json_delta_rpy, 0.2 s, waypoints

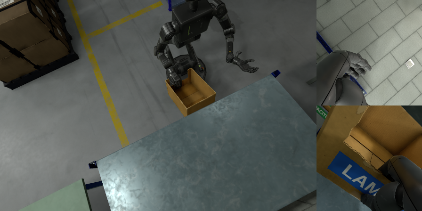R 400 -312 813, 50 -2 -87, 86 11 49, 0, tips 15 37 124, 21 51 125, 4 51 126, -13 52 122, -27 56 108. L 552 317 861, 63 24 74, -69 -26 67, 72, tips 15 -3 125, 21 -90 125, 4 -90 125, -12 -91 122, -27 -91 109. Base. Camera 966 -626 2123, -35 5 -94, 43 89 -12

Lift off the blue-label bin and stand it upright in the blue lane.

{"right": {"rotation": {"roll": -0.1, "pitch": 0.2, "yaw": 0.2}, "grip": 0.01, "thumb": {"thumb_x": 4.0, "thumb_y": 33.0, "thumb_z": -16.2}, "index": {"index_x": -1.4, "index_y": -19.6, "index_z": -9.8}, "middle": {"middle_x": 0.9, "middle_y": -10.0, "middle_z": -6.0}, "ring": {"ring_x": 0.7, "ring_y": -3.7, "ring_z": -1.6}, "little": {"little_x": 0.1, "little_y": 0.9, "little_z": 1.0}}, "left": {"rotation": {"roll": -0.2, "pitch": -0.1, "yaw": 0.2}, "thumb": {"thumb_x": -0.1, "thumb_y": 0.7, "thumb_z": 0.0}, "index": {"index_x": -0.1, "index_y": 0.4, "index_z": 0.9}, "ring": {"ring_x": 0.0, "ring_y": -0.2, "ring_z": 0.0}, "little": {"little_x": -0.3, "little_y": -2.3, "little_z": -1.1}}, "base": {"forward": -0.9, "left": -61.0, "turn_left": 0.1}}
